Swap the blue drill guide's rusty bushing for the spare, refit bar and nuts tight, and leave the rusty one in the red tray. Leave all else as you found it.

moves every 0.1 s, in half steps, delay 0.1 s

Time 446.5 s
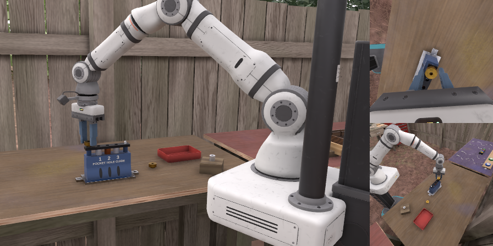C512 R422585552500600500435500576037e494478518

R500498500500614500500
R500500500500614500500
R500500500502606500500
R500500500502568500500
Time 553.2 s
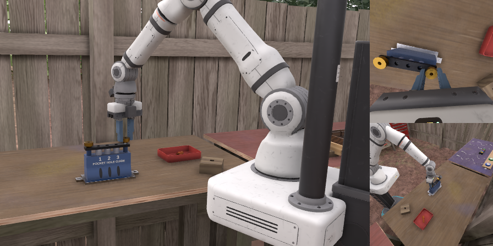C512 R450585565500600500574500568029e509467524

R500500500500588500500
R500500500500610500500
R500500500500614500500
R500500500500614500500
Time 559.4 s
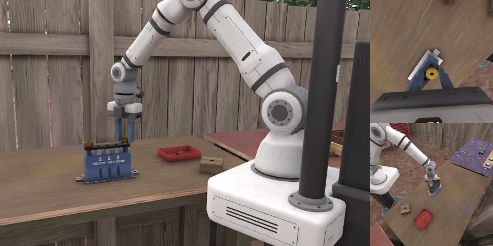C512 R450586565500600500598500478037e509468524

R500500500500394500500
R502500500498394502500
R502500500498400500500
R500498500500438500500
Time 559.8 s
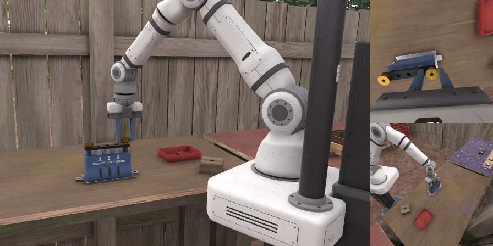C512 R450586565500600500584500554037e509468524

R498500500500476500500
R500500500
R502500500500500500479
hold
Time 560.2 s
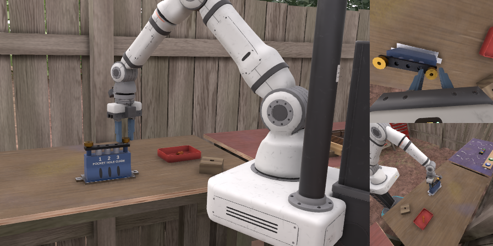C512 R450586565500600500573500569037e509468524

hold
hold
R500498500500508500500
R500500500500548500500
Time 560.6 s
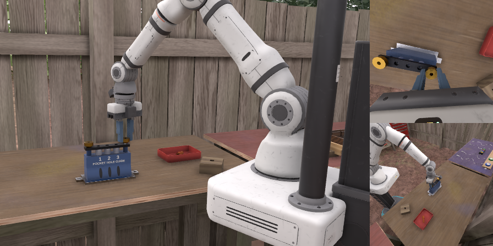C512 R450586565500600500573500568027e509468524

R500500500500590500500
R500500500500610500500
R500500500502612500500
R500500500502614500500
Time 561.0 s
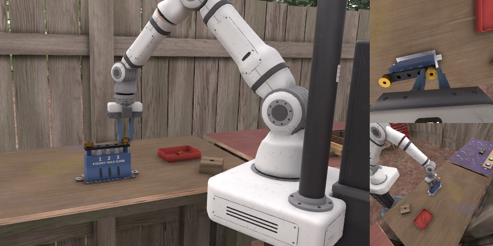C512 R450586565500600500599500511027e509467524

R498500500500614500500
R498500500500614500500
R498500500500614498500
R498500500500614498500
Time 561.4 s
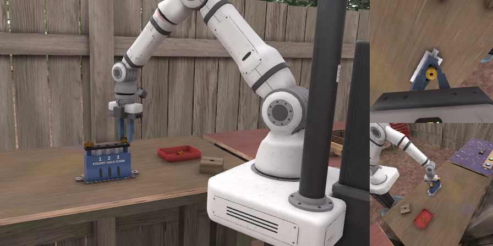C512 R450586565500600500575500434027e509467524

R498500500500614498500
R496500500500614498500
R496500502500614500500
R496500502500614500500
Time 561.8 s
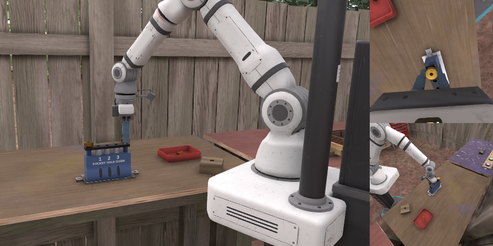C512 R450586565500600500501500400027e509467524

R496500502500614500500
R496500502500614500500
R496500504500614500500
R498500504502614500500
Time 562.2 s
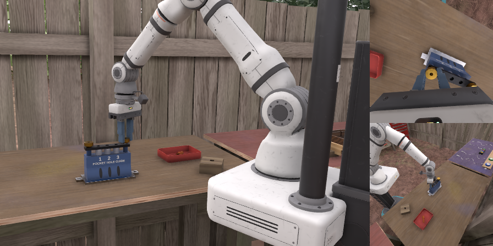C512 R450586565500600500426500432027e509467524

R498500504502614498500
R498500504500614498500
R498500504502614500500
R498500504502614498500
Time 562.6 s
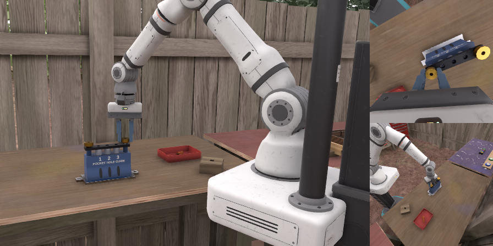C512 R450586565500600499400500509027e509467524

R500500504502614498500
R500500504502614498500
R500500504502614498500
R500500504502614498500
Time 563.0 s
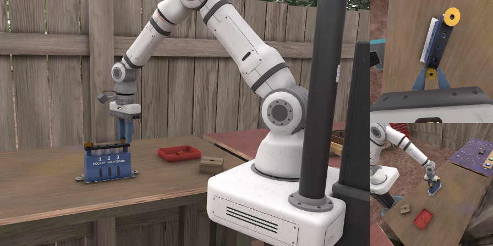C512 R450586565499600500440500580027e509467524

R500500504500614498500
R500500502500614498500
R500500502500606498500
R500500502500568498500
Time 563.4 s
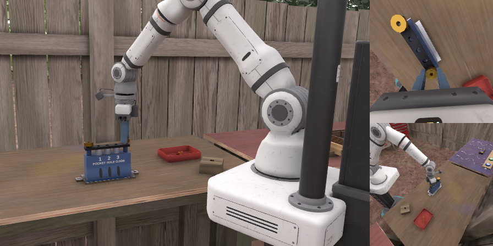C512 R450586565500600500519500598027e509468524

R500500502500526498500
hold
R500500502500500500500
hold
hold
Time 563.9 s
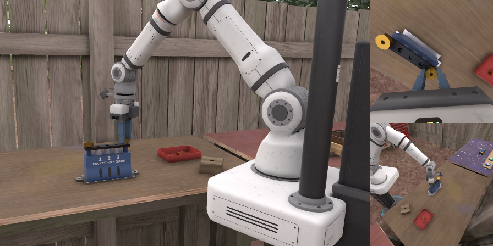C512 R450586565500600500539500592027e509468524

R500500502500500500510
hold
hold
R502500498500498500500
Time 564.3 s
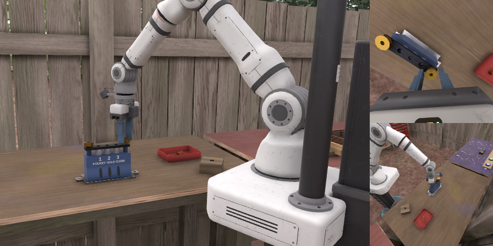C512 R450586565500600500540500592037e509468525

hold
R500498500
hold
hold
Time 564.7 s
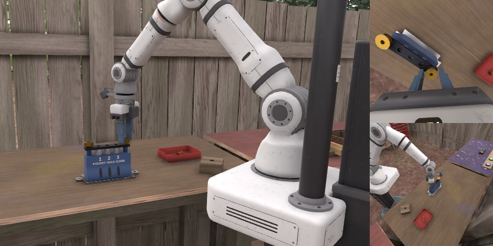C512 R450586565500600500539500592037e509468524

hold
R500500500500454500500
R500500500500408500500
R500500498500388500500
R502500498500386500500
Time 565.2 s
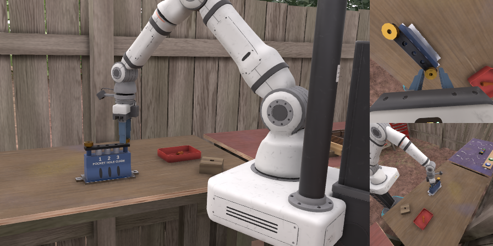C512 R450586565500600500497500600037e509468524

R502500500500386500500
R500498500500386500500
R500498500498386500500
R500500500498386500500
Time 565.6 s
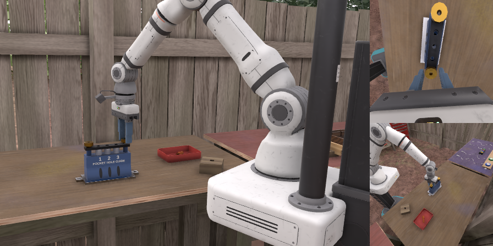C512 R450586565500600501424500565037e509468524

R500500500498386502500
R500500500500386502500
R500500500500386500500
R500500500500386500500
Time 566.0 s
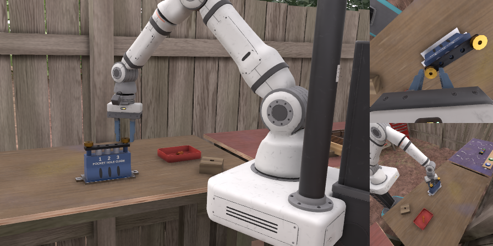C512 R450586565500600500401500487037e509468524

R500500500500386500500
R502498500500386500500
R500498500500386500500
R500500500500386500500
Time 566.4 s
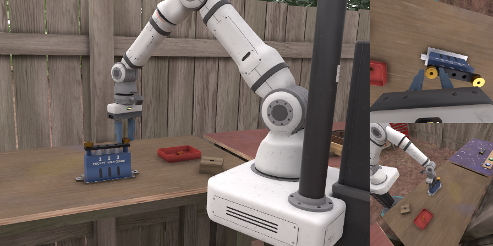C512 R450586565500600500444500417037e509468524

R500500500500386500500
R500500500498386500500
R500498500498386500500
R500500500500386500500
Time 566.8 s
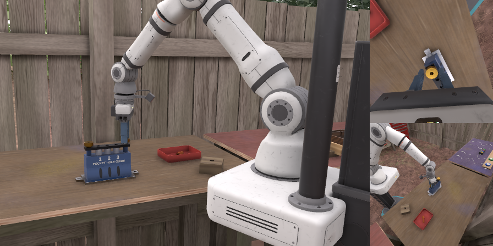C512 R450586565500600500524500403037e509468525

R502500500500386502500
R502500498500386502500
R500498500500386500500
R498498500500386500500
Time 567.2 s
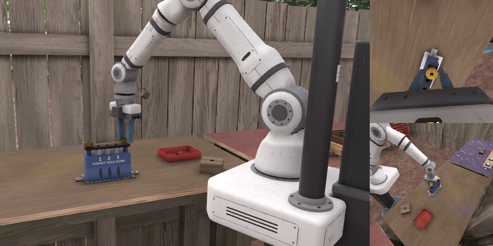C512 R450586565500600500588500453037e509468524

R500500500500386500500
R502500500500386500500
R500500500500386500500
R500500500500394502500
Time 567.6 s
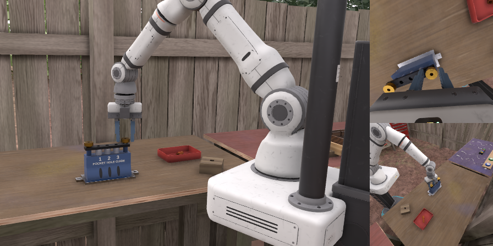C512 R450586565500600500594500534037e509468524

R500500500498432500500
hold
R500500500500496500500
R500500500500500500479
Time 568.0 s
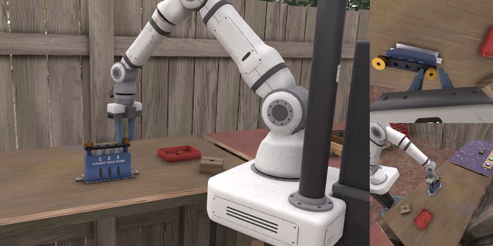C512 R450586565500600500573500568037e509468524

hold
hold
hold
R502500498500508500500
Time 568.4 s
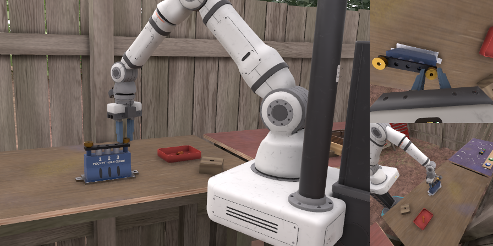C512 R450586565500600500573500568029e509468525

R502500498500548500500
R502500498500590500500
R502500498502610500500
R500500498502614500500
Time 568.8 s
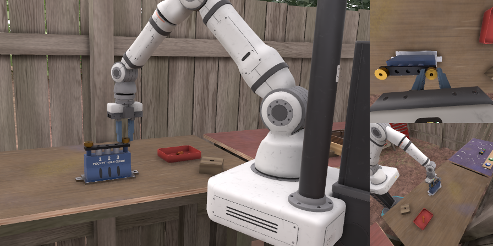C512 R450586565500600500595500532029e509468524

R500500498500614500500
R498500498500616500500
R498500498500616500500
R498500498500616500500
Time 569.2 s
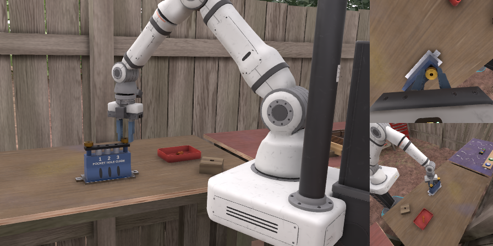C512 R450586565500600500587500451029e509467524

R496500498500616500500
R496500500500616500500
R496500500500614500500
R494500500500614500500
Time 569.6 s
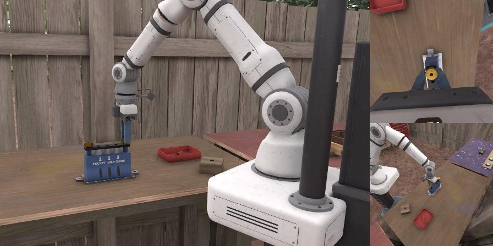C512 R451586565500600500522500402029e509467524

R494500502500616500500
R494500502500616500500
R494500504500616500500
R496500504502616500500
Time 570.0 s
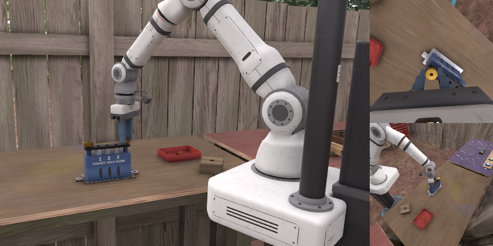C512 R451586565501600500442500418029e509468524

R496500504502616500500
R496500506502616500500
R498500506502616500500
R498500506502614498500
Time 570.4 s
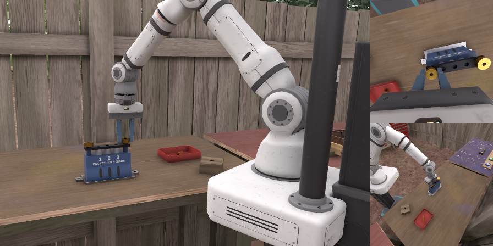C512 R450586564500600499401500489029e509468524

R498500506502614498500
R500500506502616498500
R500500506502616498500
R502500506502616498500
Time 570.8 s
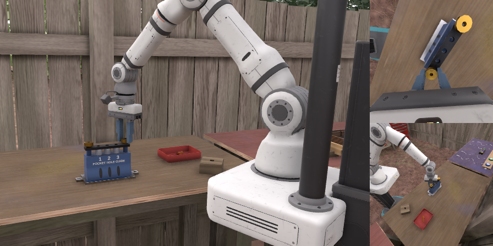C512 R450586565499600499425500566029e509468524

R502500504502616498500
R502500504502616498500
R502500504500614498500
R502500502500606498510
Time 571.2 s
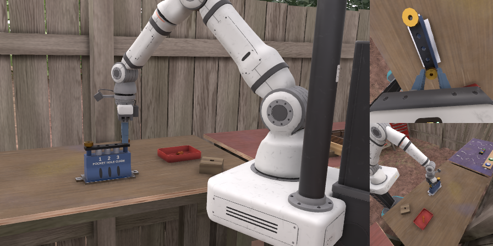C512 R450586565499600500499500600029e509468524

R502500502500570498508
hold
hold
hold
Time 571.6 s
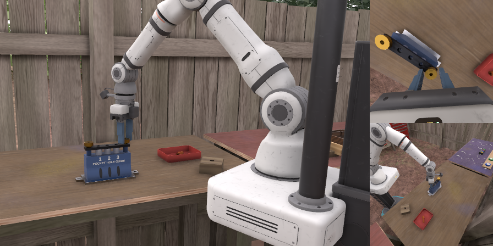C512 R450586565500600500539500592037e509468525

hold
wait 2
R500500500500456500500
R500500500500412500500
R500500500500392500500
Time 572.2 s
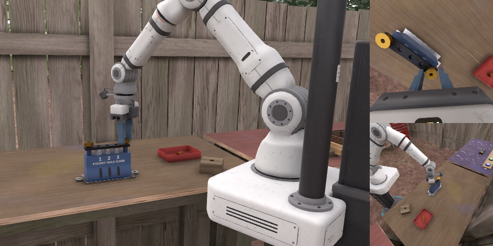C512 R450586565500600500518500598037e508468525

R502500500500392502500
R502500500500392502500
R500498500500390500500
R498498500500390500500
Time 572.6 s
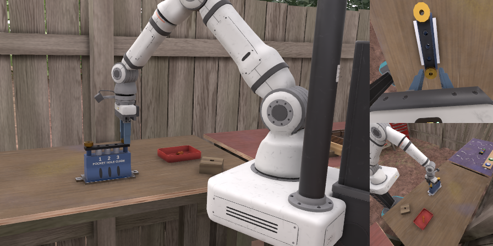C512 R450586565500600500443499582037e509468524

R500500500498390500500
R502500500498392500500
R500500500500392500500
R500500498500390500500
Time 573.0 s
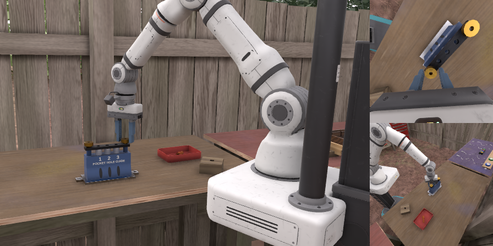C512 R450586565500600500401500516037e509468525

R500500498500390500500
R500498500500392500500
R500498500500392500500
R500500500498390500500
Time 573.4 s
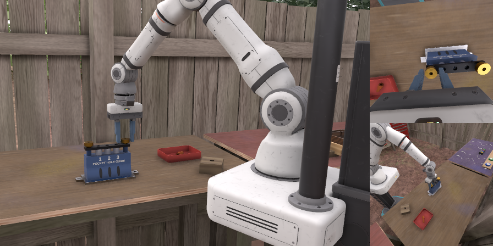C512 R450586565500600500420500440037e508468524

R500500500498390500500
R502500500500392502500
R502500500500392502500
R500498500500390500500
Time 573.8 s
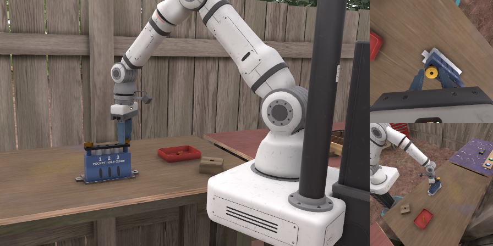C512 R450586565500600500487500401037e509468524

R498498500500390500500
R500500500500390500500
R502500500500392500500
R502500500500392500500
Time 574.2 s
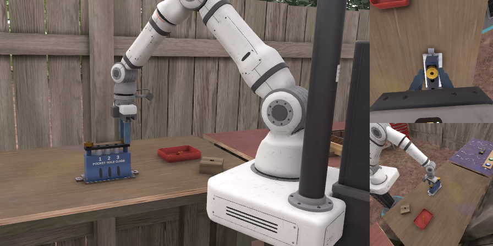C512 R450586565500600500563500422037e509468525

R500500500500390500500
R500500500500390500500
R500498500500398500500
R500498500500436500500
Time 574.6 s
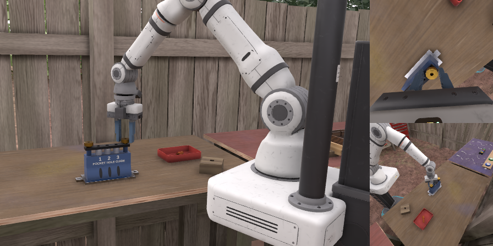C512 R450586565500600500600500491037e508468524

R500500500500476500500
hold
R500500500498500502479
hold
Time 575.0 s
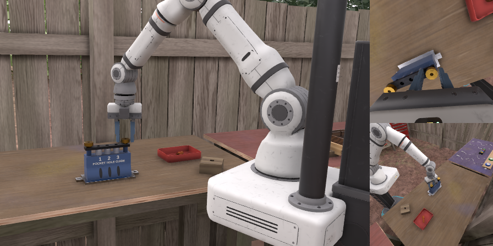C512 R450586565500600500599500510037e509468525

R500498500500502500500
hold
hold
hold
R500500500500542500500
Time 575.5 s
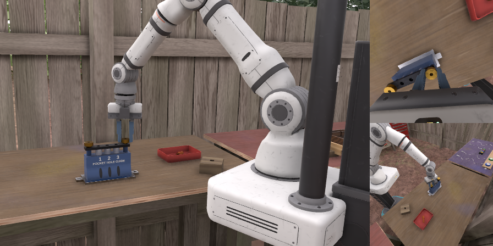C512 R450586565500600500600500510027e509468525

R500500500500584500500
R498500500500604498500
R498500500500604498500
R498500500502604498500
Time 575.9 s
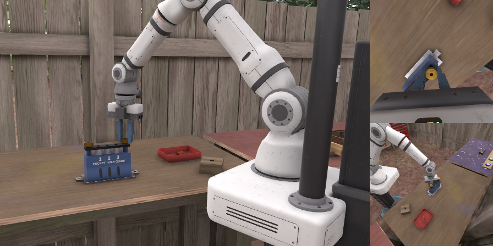C512 R450586565500600500588500453027e509468525

R498500500500604498500
R496500500500606500500
R496500500500606500500
R496500500500604500500
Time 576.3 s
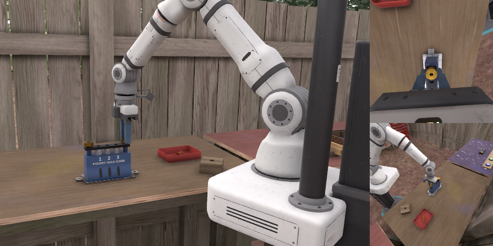C512 R450586565500600500531500405027e509468524

R496500502500604500500
R496500502500604498500
R496500502500604498500
R496500502500604500500
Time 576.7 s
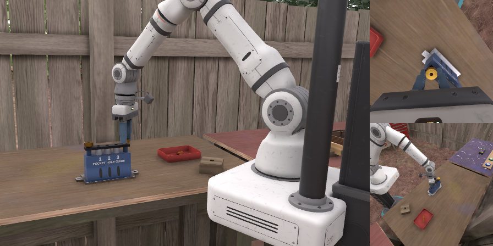C512 R450586565500600500457500410027e509468525

R496500504502606500500
R496500504502606500500
R498500504502602500500
R498500504502584500500
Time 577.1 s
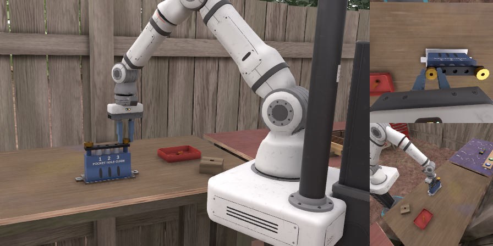C512 R450586565500600499406499466027e509468525

R498500504502568498500
R498500504502558498500
R498500504502554498500
R500500504502544498500
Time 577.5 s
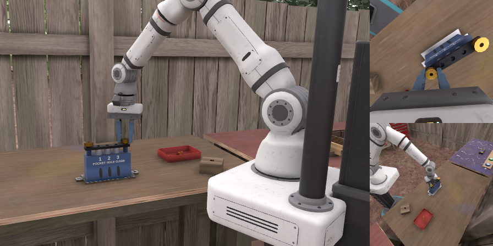C512 R450586565500600500401500515027e509468524

R500500504500534498500
R500500504500528498500
R500500504500528498500
R500500504500528498500
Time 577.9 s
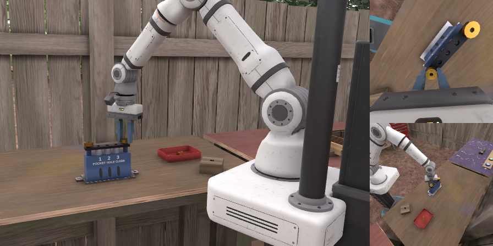C512 R450586565500600500408500539027e509468524

R500500504500526498500
R500500504500526498500
R500500504500526498500
R500500504500526498500
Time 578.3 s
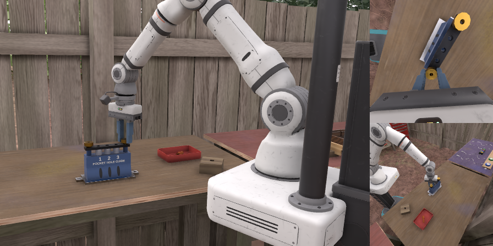C512 R450586565499600500418500557027e509468524

R500500504500528498500
R500498504500528498500
R500498504500526498500
R500498504500526498500
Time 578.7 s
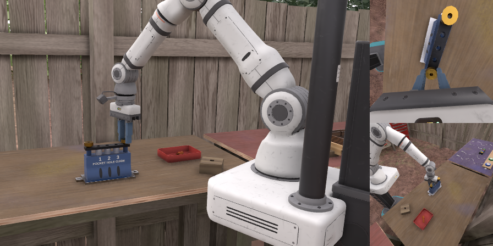C512 R450586565499600500431500573027e509468524

R500498504500528498500
R500498504500528498500
R500498504500526498500
R500498504500528500500
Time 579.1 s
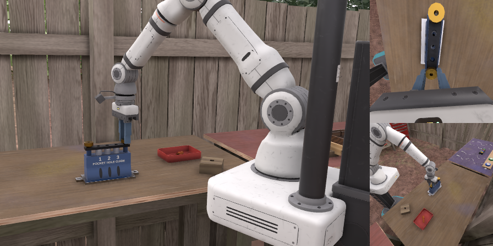C512 R450586565500600500447500585027e508468524

R502498504500528500500
R502498504500520500500
R502498504500514500500
R500500500500496500500
